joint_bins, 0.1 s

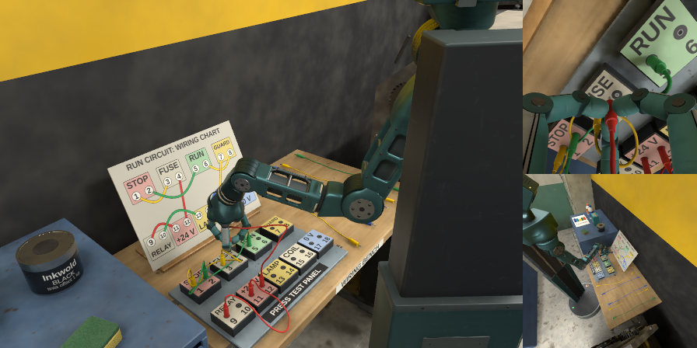R joints -79 14 92 -13 -68 -160, 191 433 76, 0 0 -100, -51 -86 0, 6, tips 0 -11 136, 10 6 138, -10 6 137. Torso joints 775. Base. Camera -655 310 757, 87 3 -48, 1 -100 -4

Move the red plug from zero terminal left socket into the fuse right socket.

127 126 131 128 127 129 37 128 128 128 128 128 128 128 128 128 128 128 128 128
